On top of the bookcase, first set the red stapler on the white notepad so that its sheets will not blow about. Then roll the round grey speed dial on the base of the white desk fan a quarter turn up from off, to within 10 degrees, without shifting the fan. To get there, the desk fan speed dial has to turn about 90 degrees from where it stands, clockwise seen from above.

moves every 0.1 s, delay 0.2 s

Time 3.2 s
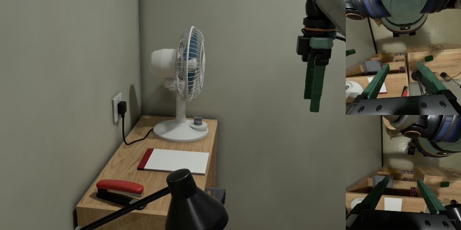C520 R598584511500600500483500402080e652553545 L576568456500600501482501402080e592543396

hold
R499502500498500501500
R496505501496501503500
R492511502491502507500
R487517502485503511500
R483521502480503513500
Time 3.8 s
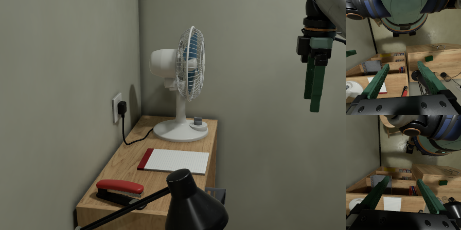C520 R596586511497600496482496402080e653555546 L576568456500600501482501402080e592543396

R480523503477504514496
R478523502476504514500
R477522501477503513495
R477520500478503511500
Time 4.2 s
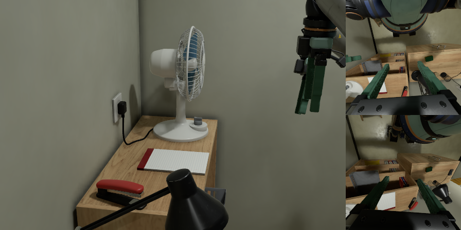C520 R589595512475591467481462409076e656573560 L576568456500600501482501402080e592543396

R475519499477503510500
R471520498476502509500
R466520497475501508500
R461521495476501507497
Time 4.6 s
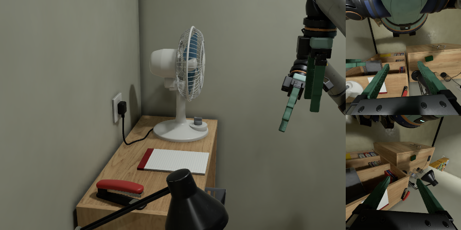C520 R578604512459569440488431429075e652605570 L576568456500600501482501402080e592543396

R458520493477501505500
R459516492481500504500
R459514492484500503500
R458512491488501501500
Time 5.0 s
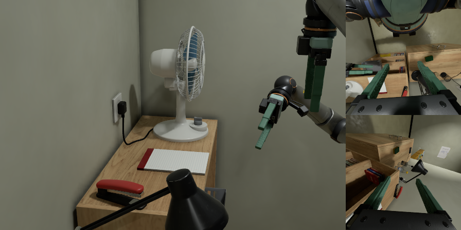C520 R561612509453539421495409458072e647628568 L576568456500600501482501402080e592543396

R457510490492501499500
R453510487497501498497
R448510484501501497500
R445509483506502497500
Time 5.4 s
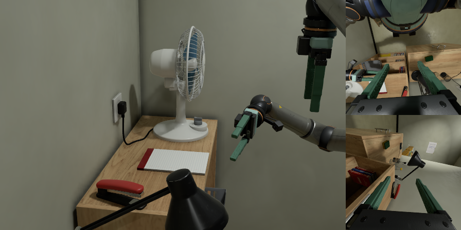C520 R542617505453525415497404473071e635635566 L576568456500600501482501402080e592543396

R443509482511504496500
R442508481517507496500
R445506483521508497500
R448505485524509498500
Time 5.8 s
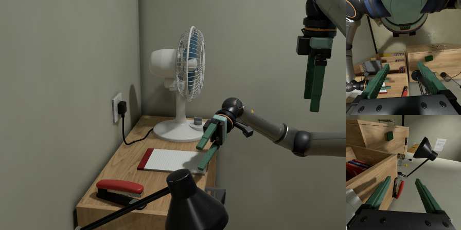C520 R517622497452537420490408463069e610636558 L576568456500600501482501402080e592543396

R450505488527511499500
R455504491528512500500
R461502493528512501497
R464500495528513503500
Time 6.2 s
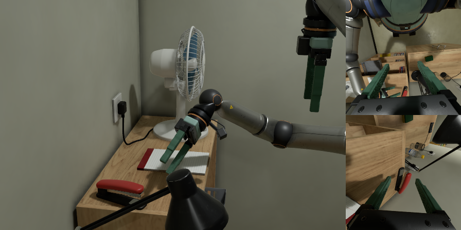C520 R495624490445563446481427434069e589622546 L576568456500600501482501402080e592543396

R467499497527513504500
R469499498527512504500
R472498499527512505500
R475497500526512506500
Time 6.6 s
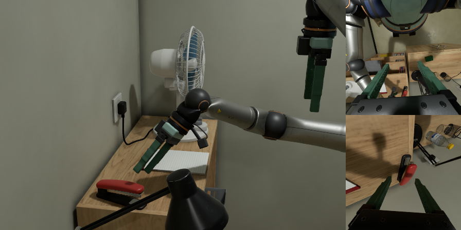C520 R479625487437576485470458414066e576609530 L576568456500600501482501402080e592543396

R478496500523511507500
R483496501518508506500
R489497502512506504500
R495498502507503502500
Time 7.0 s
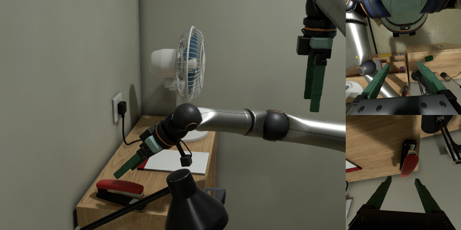C520 R468624486432570522458488410066e570601509 L576568456500600501482501402080e592543396

R498499501
hold
hold
R500500500500501500496
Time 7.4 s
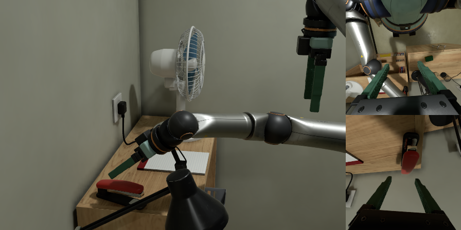C520 R466624486431566531455495411066e569599501 L576568456500600501482501402080e592543396

R499503499
R497507497500500500492
R495514497
R493519497500501500495
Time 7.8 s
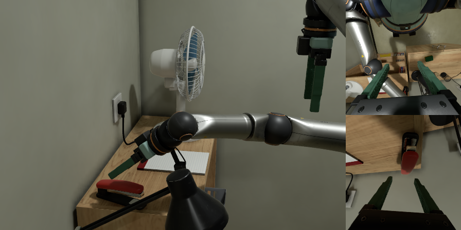C520 R466625486431566531455495411058e569599500 L576568456500600501482501402080e592543396

R493523498
R494523499
R495517501
R497511501
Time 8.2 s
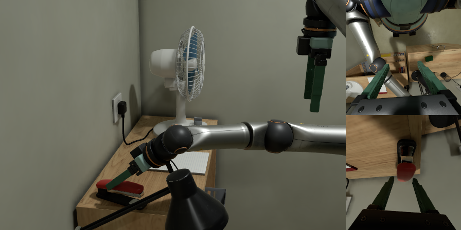C520 R463633485432566532454495411052e569603495 L576568456500600501482501402080e592543396

R499505500
R500501500500500501497
R500500500
R500500501500500500478
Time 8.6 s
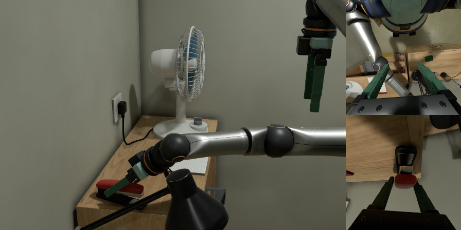C520 R462637485431566532454495411051e569605493 L576568456500600501482501402080e592543396

hold
R500500499
hold
hold
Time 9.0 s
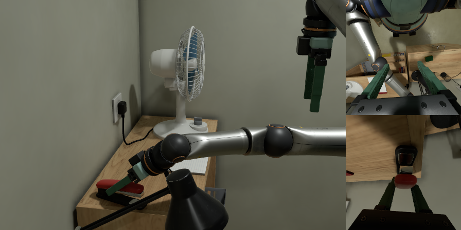C520 R462637485431565532454495411036e569605493 L576568456500600501482501402080e592543396

hold
R501496502
R503491505499500499500
R507484513499501499500
R512480520500502500500
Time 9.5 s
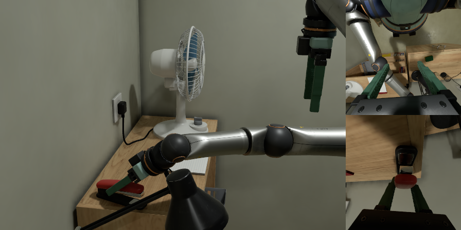C520 R462637485431565532454495411036e569605494 L576568456500600501482501402080e592543396

R517480529500503500500
R520484535500503500500e505501546
R523488539500504500500e509503547
R525492542500504500500
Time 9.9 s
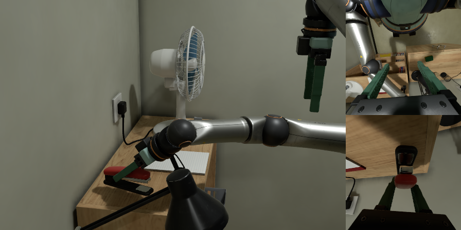C520 R467630494433566533452495413036e570602507 L576568456500600501482501402080e592543396

R526494543500504500500
R526497544500505500500
R525499544500505499500
R525501543500504499500
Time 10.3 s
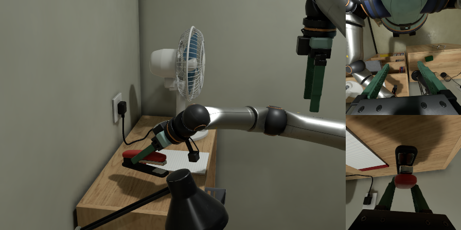C520 R478626511434566537447494415036e576603528 L576568456500600501482501402080e592543396

R526503544500504500500
R525506542500504500500
R523508538500504500500
R520511532500504500500
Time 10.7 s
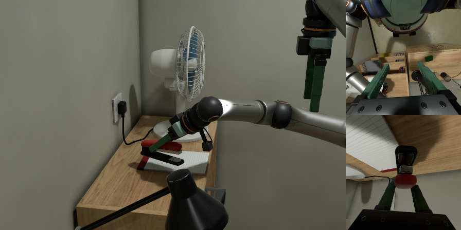C520 R490626530437566541442494419036e586605544 L576568456500600501482501402080e592543396

R513510522
R507507512500501500500
R503504505
hold
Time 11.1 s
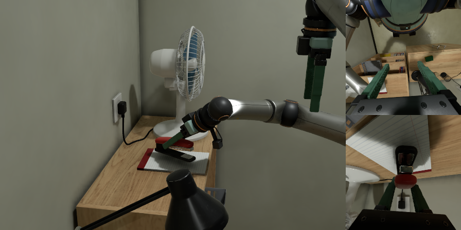C520 R499631544439566544438494422036e595608554 L576568456500600501482501402080e592543396

hold
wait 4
R500499499
hold
hold
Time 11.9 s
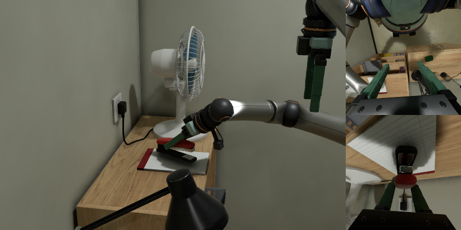C520 R500632545439566544437494422036e596608555 L576568456500600501482501402080e592543396

hold
R500501499
R500503499
R500506499501501500500
R500507499
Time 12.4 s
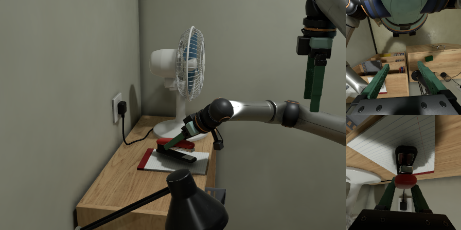C520 R500632545439566544437494422036e596608555 L576568456500600501482501402080e592543396

R500506499
R500505499
hold
hold
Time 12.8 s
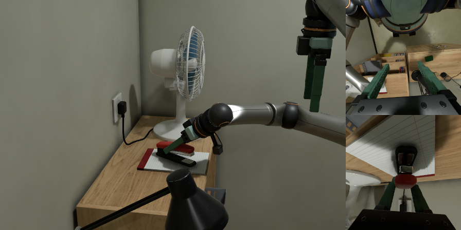C520 R499635544439566545437495423036e596609554 L576568456500600501482501402080e592543396

hold
R500502500499500499510
R500502500499500499508
hold
hold
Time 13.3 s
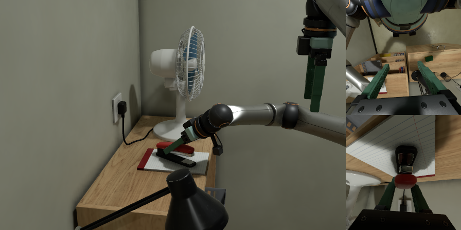C520 R499635544439565545437495423036e596609554 L576568456500600501482501402080e592543396

hold
hold
R500501500500500500500
R500499500
R501497500500500500507
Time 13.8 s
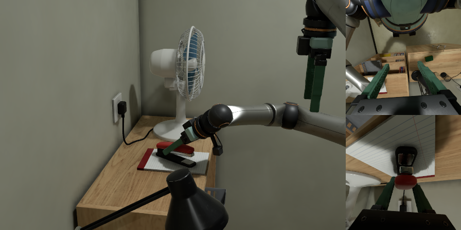C520 R499636544440566545437495423044e596610554 L576568456500600501482501402080e592543396

R502492499
R504484498500500500507
R507476498499500501500
R513474503496501503503
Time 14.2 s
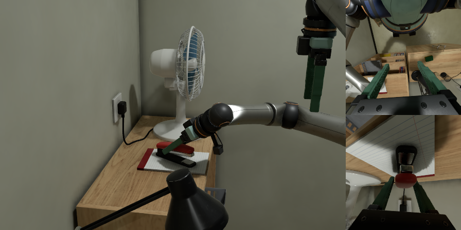C520 R500634544440566545437495423051e596609554 L576568456500600501482501402080e592543396

R519479513492503506500
R525489524488506510500
R531498534482508513500
R535503541478508514500
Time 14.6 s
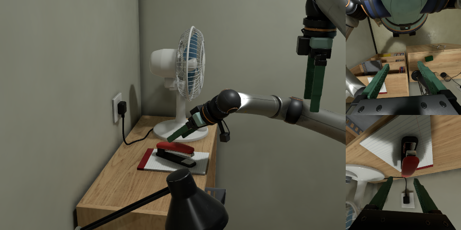C520 R505624546437565543436487425059e601606558 L576568456500600501482501402080e592543396

R535503543476508514500
R534502542475508512497
R532501541474508511500
R528500539474508510500
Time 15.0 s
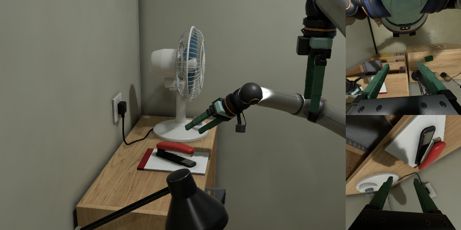C520 R520624562428562531434453442059e626610569 L576568456500600501482501402080e592543396

R525499536473508509500
R520499532473508508500
R517499529473509507500
R514500526473510507500
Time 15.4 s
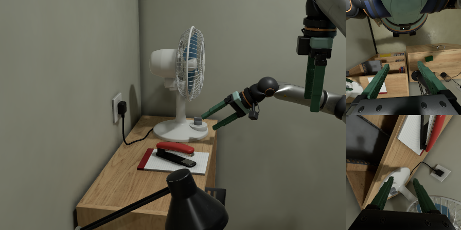C520 R534625578421559516439425475056e650608570 L576568456500600501482501402080e592543396

R510499523473510507500
R507499520473510506500
R504501518474510506500
R502502516473510506500
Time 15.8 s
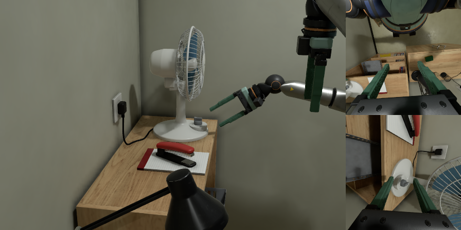C520 R540624590415553504448416517056e659606569 L576568456500600501482501402080e592543396

R500501514473510506500
R498501513473510506497
R497502511474510506500
R496503510474510506500
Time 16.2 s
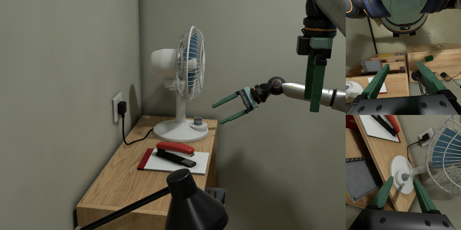C520 R541624597411545498462427556056e660606569 L576568456500600501482501402080e592543396

R495503510473509507500
R493503509473508507500
R493503508473508506500
R492503507474508506500
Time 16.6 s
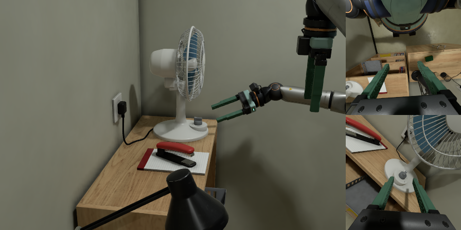C520 R540626602406533495479453586053e658607569 L576568456500600501482501402080e592543396

R493504505476506506500
R494503504481505505500
R496501503488503503500
R498500502494502502500
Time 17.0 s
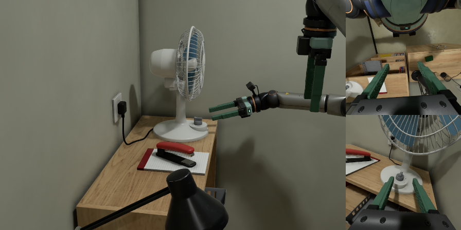C520 R537627605403522494492488599053e655608570 L576568456500600501482501402080e592543396

R499500500497501501500
hold
hold
hold
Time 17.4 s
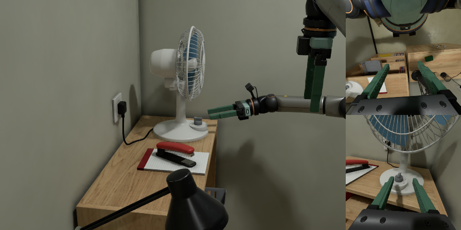C520 R535627606402517495495501600053e654609570 L576568456500600501482501402080e592543396

R498501499501499500497
R495502497
R491503494
R487505492
R484507492500500501500
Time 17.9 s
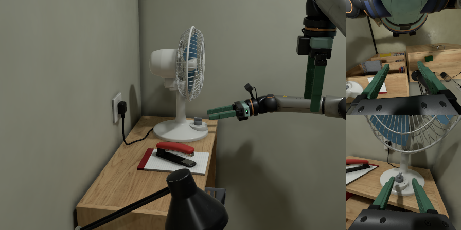C520 R534628606402518494494500600050e653609570 L576568456500600501482501402080e592543396

R483508494501500501497
R483508495
R484507496
R489505498
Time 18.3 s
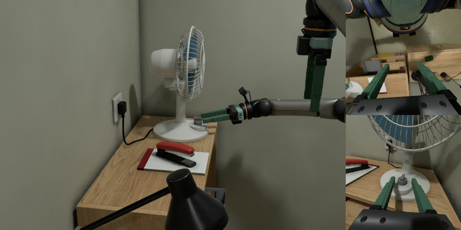C520 R528631603402517494494500600047e648611571 L576568456500600501482501402080e592543396

R493503499
hold
R499500500
R500500500500500500475
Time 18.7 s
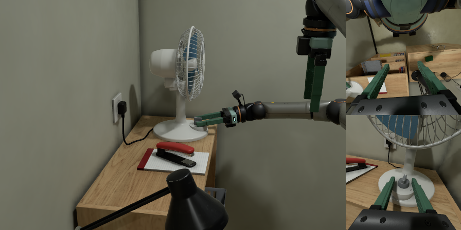C520 R523633602402517494494499600047e644612571 L576568456500600501482501402080e592543396

hold
R500500500
hold
hold
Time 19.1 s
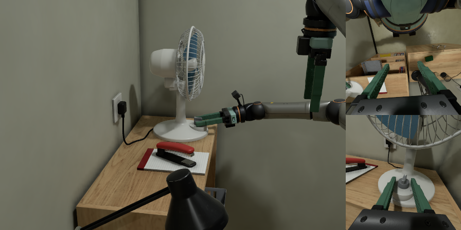C520 R522633602402517494494499600037e644612571 L576568456500600501482501402080e592543396

hold
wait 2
R500500499500504500500
R500500500500509500500
R500500500500513500500
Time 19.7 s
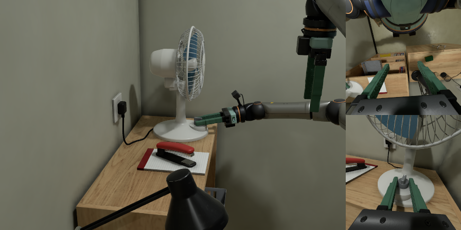C520 R522633602402517495494499600031e643612571 L576568456500600501482501402080e592543396

R500500500500516500500
R500500500500518500500
R500500500500518500500
R500500500500517500500
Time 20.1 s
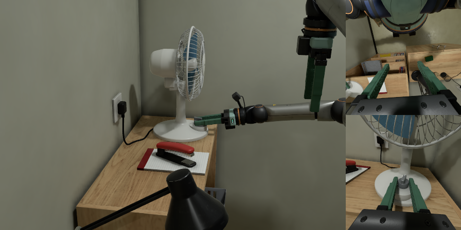C520 R522633602402517514514499599031e648611571 L576568456500600501482501402080e592543396

R500500499500518500500
R500500499500518500500
R500500499500518500500
R501500499500517500500
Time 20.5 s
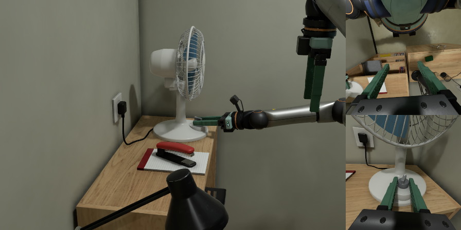C520 R523633603410517541542499591031e647611571 L576568456500600501482501402080e592543396

R501500498500517500500
R501500498500518500500
R501500498500518500500
R501500498500518500500
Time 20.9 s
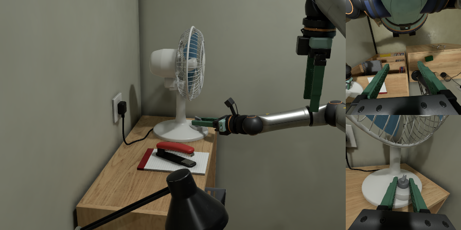C520 R523633604425517564565500576031e639614571 L576568456500600501482501402080e592543396

R501500497500518500500
R501500497500518500500
R501500497500518499500
R501500496500518499500
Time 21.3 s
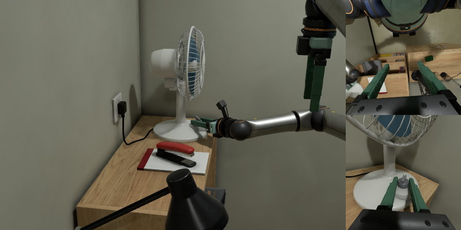C520 R524633605447517583584500554031e626618568 L576568456500600501482501402080e592543396

R500500496500518500500
R501500496500518500500
R501500496500517500500
R500500495500514500500
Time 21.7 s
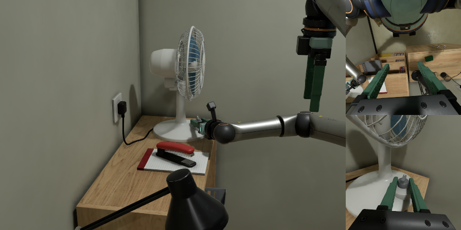C520 R524633605472517595596500528031e611621563 L576568456500600501482501402080e592543396

R500500495500510500500
R500500495500505500500
hold
hold
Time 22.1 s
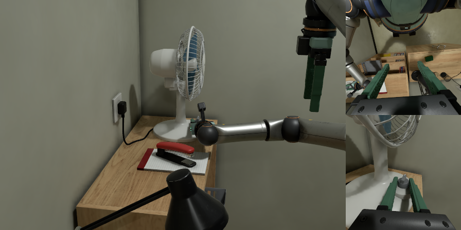C520 R525633605493516598600500507031e600622556 L576568456500600501482501402080e592543396

hold
R500499499500500500500
hold
hold
